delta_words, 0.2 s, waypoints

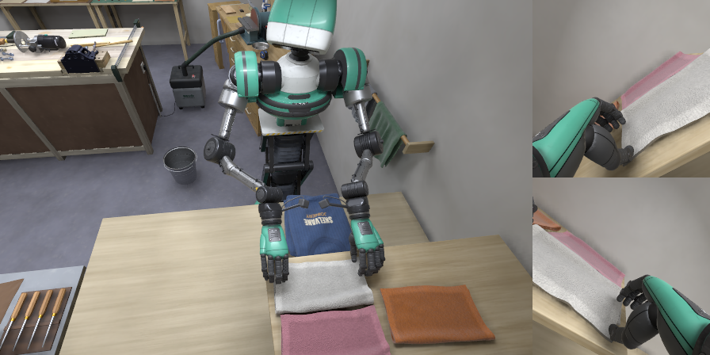R 56 749 274, 4 90 -44, 11 -44 -89, 41, tips 15 19 124, 21 75 125, 4 75 125, -13 76 121, -27 78 109. L 290 749 295, 5 90 -44, -11 45 89, 39, tips 15 -20 124, 21 -75 125, 4 -75 125, -13 -75 122, -28 -77 109. Base. Camera 1126, 2 77 64, 100 -2 0

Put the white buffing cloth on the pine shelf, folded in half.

R down 4 away 1 tipaway 4 open 13t500488501i500502500m500502500r500502500l500502500 L down 5 away 3 tipaway 5 tipleft 1 open 18t500516500i500497500m500497500r500497500l500497500 B500500500
